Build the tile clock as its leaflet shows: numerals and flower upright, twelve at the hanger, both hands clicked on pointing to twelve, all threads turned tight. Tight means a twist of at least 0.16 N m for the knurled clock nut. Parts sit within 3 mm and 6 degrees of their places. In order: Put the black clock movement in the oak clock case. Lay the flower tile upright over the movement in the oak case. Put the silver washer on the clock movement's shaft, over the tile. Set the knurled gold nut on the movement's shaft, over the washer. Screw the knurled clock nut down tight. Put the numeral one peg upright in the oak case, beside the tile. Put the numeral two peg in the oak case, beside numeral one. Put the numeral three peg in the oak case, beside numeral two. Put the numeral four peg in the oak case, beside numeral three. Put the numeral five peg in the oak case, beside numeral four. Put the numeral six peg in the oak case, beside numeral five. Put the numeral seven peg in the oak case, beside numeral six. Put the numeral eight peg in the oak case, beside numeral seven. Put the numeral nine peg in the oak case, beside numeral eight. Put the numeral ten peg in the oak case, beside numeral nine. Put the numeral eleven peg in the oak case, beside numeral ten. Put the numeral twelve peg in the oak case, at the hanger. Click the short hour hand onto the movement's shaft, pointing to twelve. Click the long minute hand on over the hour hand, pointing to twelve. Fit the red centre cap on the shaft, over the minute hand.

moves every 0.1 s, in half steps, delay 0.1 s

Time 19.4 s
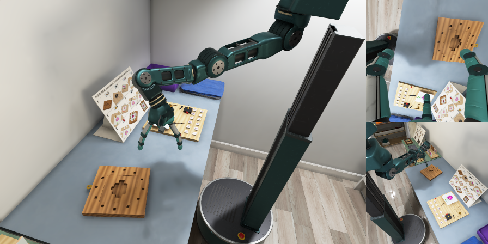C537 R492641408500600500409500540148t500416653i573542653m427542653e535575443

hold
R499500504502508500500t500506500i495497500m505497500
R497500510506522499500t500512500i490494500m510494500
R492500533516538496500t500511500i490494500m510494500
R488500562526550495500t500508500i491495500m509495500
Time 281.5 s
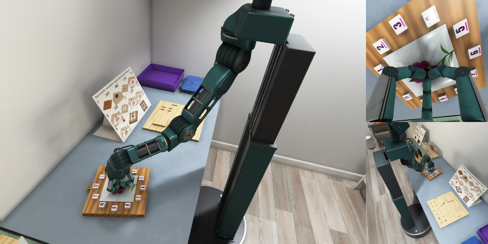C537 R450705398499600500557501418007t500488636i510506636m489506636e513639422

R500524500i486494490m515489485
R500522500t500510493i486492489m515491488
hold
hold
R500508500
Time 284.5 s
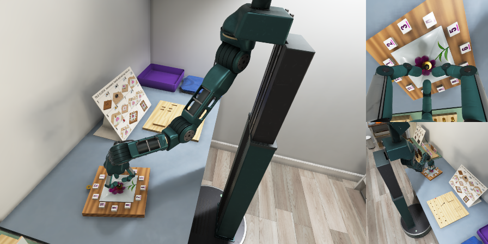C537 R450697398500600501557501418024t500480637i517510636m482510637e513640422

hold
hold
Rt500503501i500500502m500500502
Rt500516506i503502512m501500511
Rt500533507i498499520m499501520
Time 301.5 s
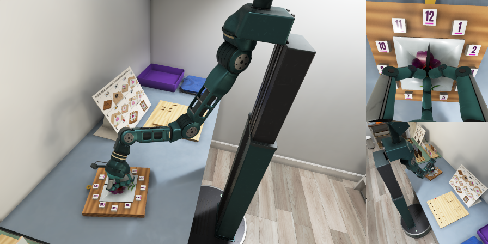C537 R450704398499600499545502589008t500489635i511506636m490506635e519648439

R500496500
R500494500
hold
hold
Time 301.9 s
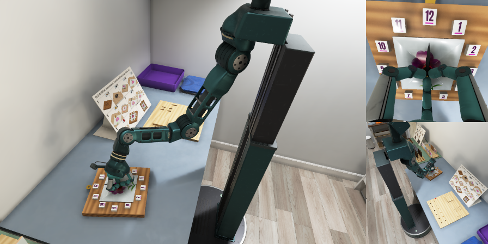C537 R450704398500600499545500589007t500489636i511506636m490506636e519648439

Rt500505496i492495494m508496494
Rt500500499i500500499m500500499
Rt500499500i501500500m499501500
Rt500498500i502501500m498501500
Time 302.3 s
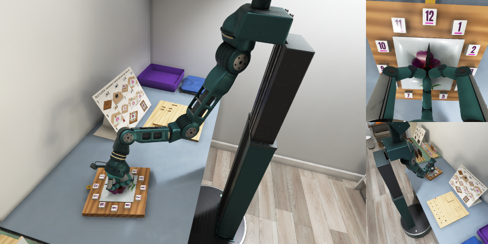C537 R450704398500600499545501589007t500489636i511506636m490506636e519648439

Rt500497500i503501500m498501500
R500502500t500493500i506503500m494503500
Rt500493500m494503500
hold
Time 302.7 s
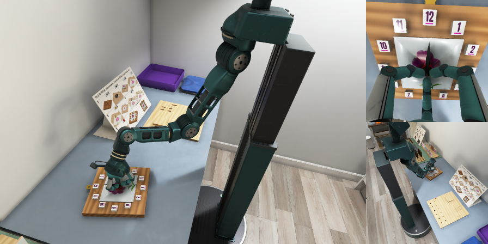C537 R450703398500600499545501589017t500483636i515509636m486508636e519648439

hold
hold
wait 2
R500502500
hold
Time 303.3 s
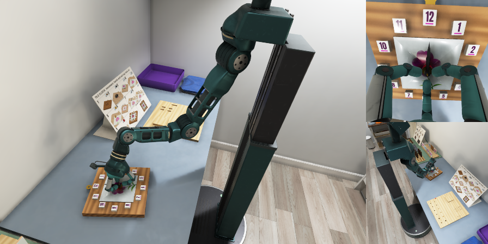C537 R450704398500600499545501589024t500480636i517510637m483510636e519648439

R500488500
R500464500
R503450522500504500500
R509450557502510500500
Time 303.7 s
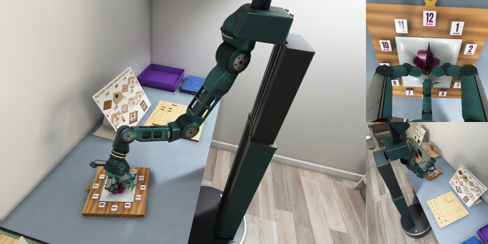C537 R450699398499600499545501589024t500480636i517510636m483510636e519648439

R517462591502516500500
R526480614502520498500
R537496622500522498500
R548502623500522500500
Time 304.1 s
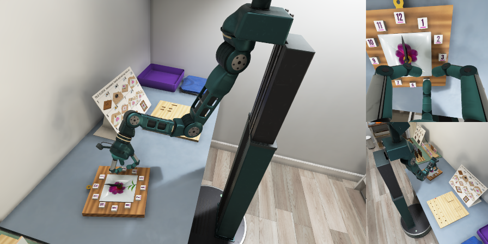C537 R454692419500600500556500583024t500480636i517510636m483510636e528653448

R555502618502520500500
R563500615502520498500
R570502612502520498500
R574502610502518500500
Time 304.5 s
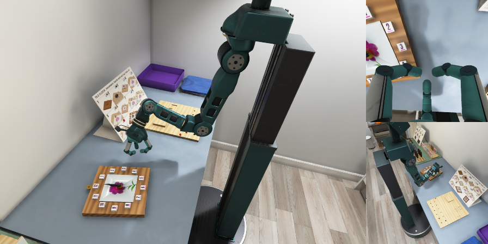C537 R467692445499600499568501573024t500480636i517510637m483510636e544657455

R578502605502518498500
R583502601502518498500
R587502598502516498500
R590502596502516498500
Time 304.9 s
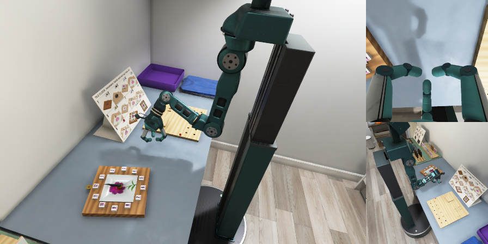C537 R485692467499600499577501563024t500480636i517510637m483510636e556658453

R592504593502516498500
R594508591502514498500
R589518584502512498500
R580534573502512498500
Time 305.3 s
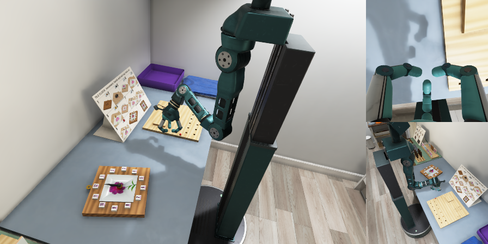C537 R505693487499600499584501554024t500480636i517510637m483510636e559657448

R559542553502508498500
R534542530504504498500
R514532512
hold
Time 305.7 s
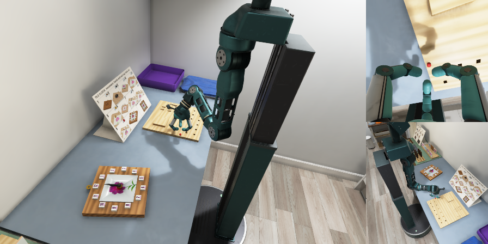C537 R516701497500600500587500549024t500480636i517510637m483510636e559657447

R500504500
hold
hold
R500520500498500500500
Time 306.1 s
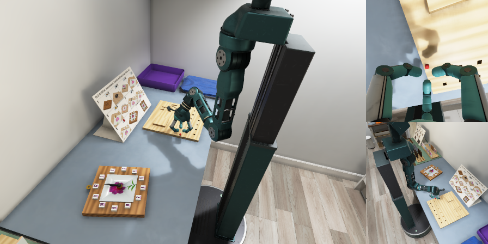C537 R516702497500600501587500550024t500480636i517510637m483510636e559657447

R500540500
R500542502
R500532500
R502518500
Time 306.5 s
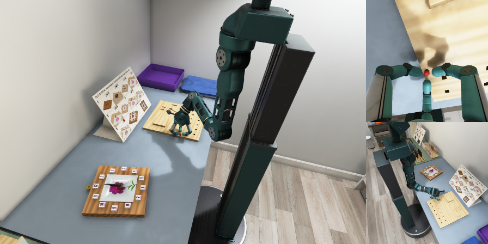C537 R516710497500600500587500549024t500480636i517510637m483510636e559657446

hold
R500500500
hold
Rt500503500i498499500m502499500
Rt500505500i496497500m504498500
Rt500505500m504498500
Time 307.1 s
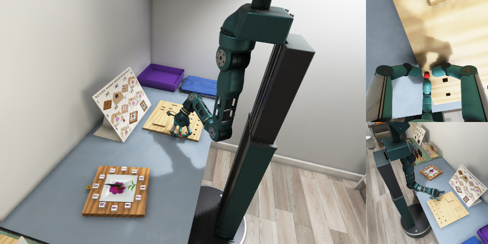C537 R516711497500600500587500550021t500481636i516509637m483510636e559657446

Rt500504500i496497500m504498500
Rt500504500i496497500m504498500
Rt500504500i496497500m504498500
Rt500504500i495497500m504497500
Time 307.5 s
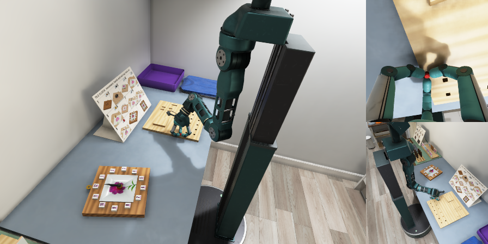C537 R516711497500600500587500550010t500487636i511507637m488507637e559657446

Rt500501499i497498498m503498498
Rt500505495i491495492m509495492
Rt500510491i485491485m515491486
Rt500511492i485491486m515491487
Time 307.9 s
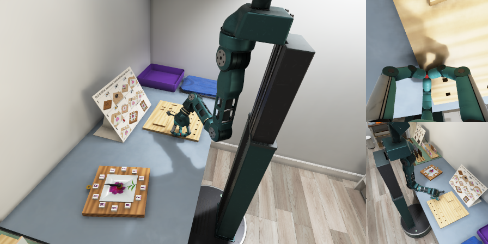C537 R516711497500600500587500550007t500489635i510506636m489506636e559657446

hold
hold
R498474498
R491448493
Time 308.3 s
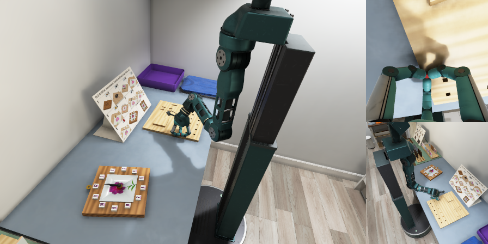C537 R516709497500600500587500550006t500489635i510506636m490506636e559657446

R466434472500496500500
R439434449500492500500
R421452431500490500500
R411474418498488500500
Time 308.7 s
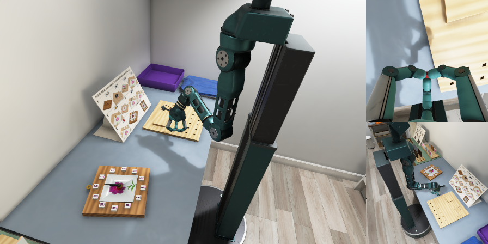C537 R505696487500600501584499554006t500489635i510506636m490506636e560657448

R409490413498486500500
R410498410498486502500
R412502406498486502500
R414500404498486502500
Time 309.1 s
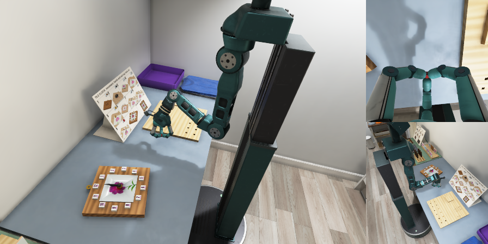C537 R485695468501600501578499562006t500489635i510506636m489506636e556658453

R417500401498486502500
R421502399498484502500
R425502396498484502500
R428500394498484502500
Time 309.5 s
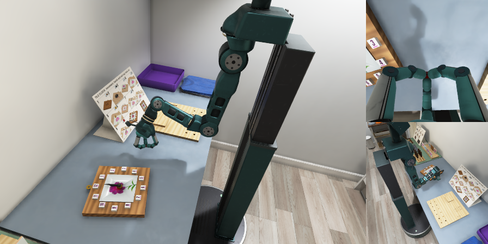C537 R468695446501600501570499571006t500489635i510506636m489506636e543657454

R436500389498482502500
R442500386498482500500
R451500381498482500500
R457502380498480502500
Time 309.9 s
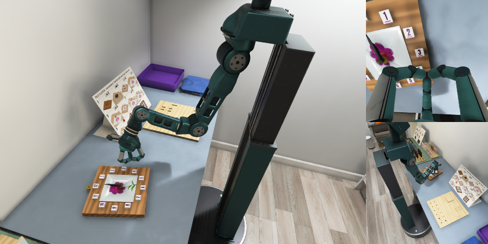C537 R455695421501600500560499580006t500489635i510506636m489506636e528653448

R468508389498482502500
R480516402498484502500
R490524433498488502500
R494528467
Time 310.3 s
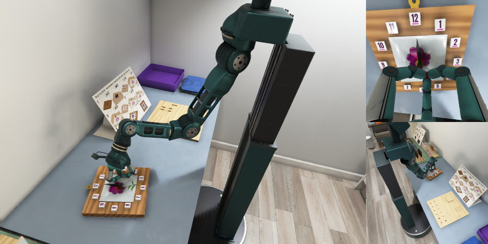C537 R450698400500600500550500586006t500489635i510506636m489506636e520648439

R497518488498498500500
hold
R500502500
hold
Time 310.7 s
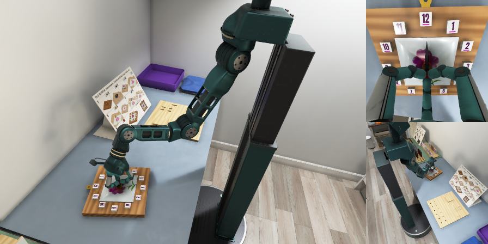C537 R450700398500600500550500587006t500489635i510506636m489506636e519648439

hold
R500502500
R498506500
R500512500
R500514500
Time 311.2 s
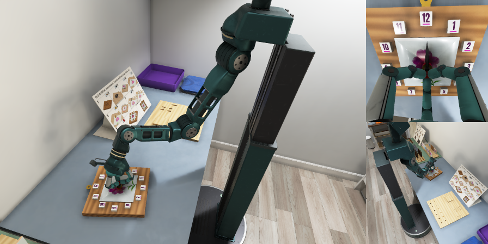C537 R450701398500600499549500587006t500489635i510506636m489506636e519648439

hold
hold
hold
R500510500
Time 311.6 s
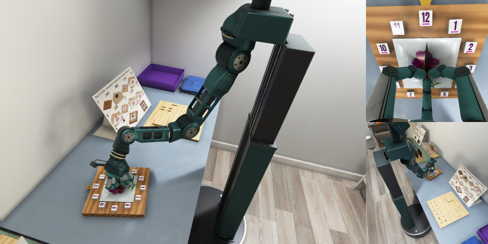C537 R450703398500600499550500587006t500489635i510506636m489506636e519648439

R500516500
hold
R502514500
hold
